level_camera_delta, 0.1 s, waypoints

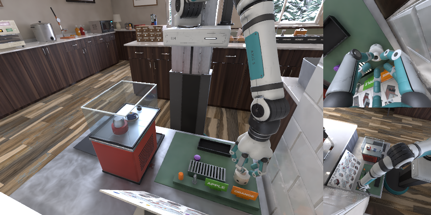R 288 488 359, 0 100 1, -35 1 -94, 36, tips 0 -26 147, 24 -8 146, 15 21 146, -15 21 147, -24 -8 146. Base. Camera 576, -2 53 85, 100 4 0

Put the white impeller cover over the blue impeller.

R500504501500500500499t500500500i500500500m500499499r500500500l500500500 B500501500
